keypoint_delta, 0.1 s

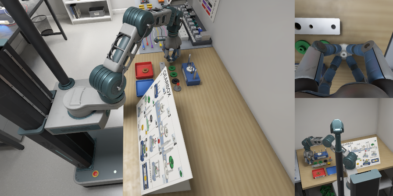R 119 658 825, 0 100 0, 64 0 77, 23, tips 0 -21 158, 21 0 157, 0 21 158, -21 0 158. Base. Camera 1553, -4 80 60, 100 5 0

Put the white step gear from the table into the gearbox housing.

R507468490509500512490500489t500510495i488500494m500486493r514500493 B500500500
